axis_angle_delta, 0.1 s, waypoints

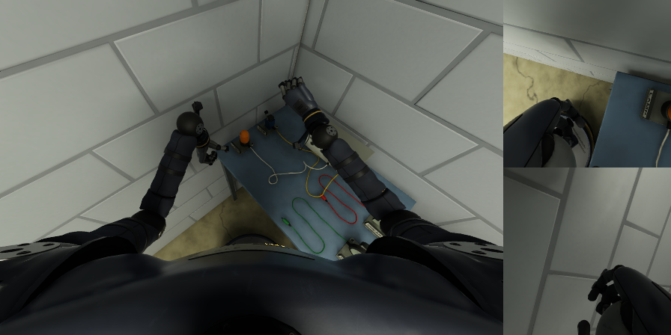R 643 -150 358, 99 -14 -10, 17 86 48, 17, tips 17 25 106, 17 69 108, 6 43 75, -10 41 66, -21 39 60. L 483 121 166, 10 -67 -73, -1 -74 68, 37, tips 15 -11 113, 15 -83 115, 7 -44 74, -10 -40 66, -21 -39 59. Base. Head 0 62. Camera 115 0 743, 47 0 -88, 0 -100 0

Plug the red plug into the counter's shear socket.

right position: -4.7 -6.7 -11.6; rotation: 0.75 0.55 -0.37 43.9; gripper: 1.6; thumb: 0.0 0.0 0.0; index: 0.0 0.0 0.0; middle: 0.0 0.0 0.0; ring: 0.0 -0.1 0.0; little: 0.0 0.0 0.0
left position: 0.0 0.0 0.0; rotation: 0.69 -0.17 0.70 0.7; gripper: 3.7; thumb: -0.1 0.0 0.0; index: 0.0 0.0 -0.1; middle: 0.0 0.0 0.0; ring: 0.0 0.0 -0.1; little: 0.0 0.0 0.0
head: 0.1 -0.2
